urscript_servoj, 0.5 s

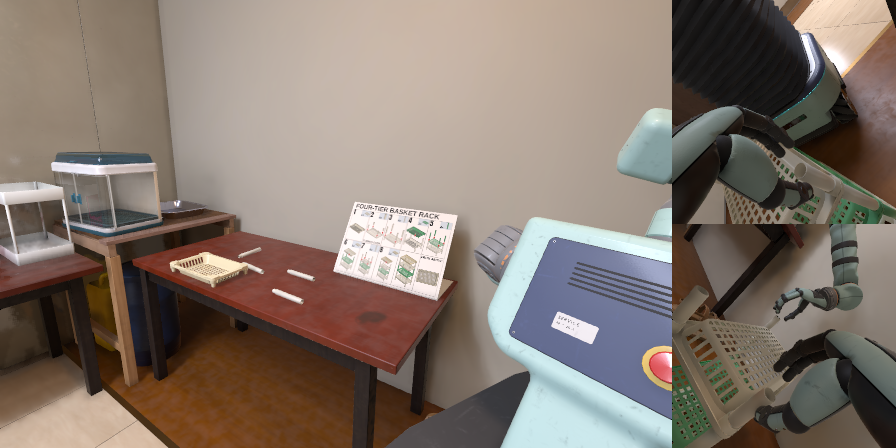R joints 17 29 -22 90 -102 45 82, 421 -112 360, 13 38 -92, 36 84 40, 38, tips 13 14 104, 20 65 106, 5 65 106. L joints 77 31 -78 43 -103 101 11, 504 165 370, -11 -2 -99, 92 37 -11, 38, tips 12 -14 104, 20 -65 105, 5 -65 105. Torso joints 22. Base. Camera -461 -132 1109, 50 83 -24, 86 -51 2
servoj([0.3046, 0.4986, -0.3818, 1.5670, -1.7867, 0.7913, 1.4379]) # right
rq_move(135) # right
set_thumb([0.013, 0.014, 0.104]) # right
set_index([0.020, 0.065, 0.106]) # right
set_middle([0.005, 0.065, 0.106]) # right
servoj([1.3484, 0.5338, -1.3654, 0.7558, -1.7957, 1.7645, 0.1993]) # left
rq_move(134) # left
set_thumb([0.012, -0.014, 0.104]) # left
set_index([0.020, -0.065, 0.105]) # left
set_middle([0.005, -0.065, 0.105]) # left
set_torso([0.022])
set_base([0.000, 0.000, 0.0000])

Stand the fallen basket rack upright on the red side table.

servoj([0.3238, 0.4592, -0.3755, 1.4622, -1.7128, 0.8000, 1.3018]) # right
set_thumb([0.013, 0.013, 0.104]) # right
set_index([0.021, 0.064, 0.106]) # right
servoj([1.3468, 0.4194, -1.3874, 0.5329, -1.7907, 1.7721, 0.0842]) # left
set_thumb([0.013, -0.014, 0.104]) # left
set_index([0.020, -0.064, 0.105]) # left
set_base([0.000, 0.000, 0.0001])
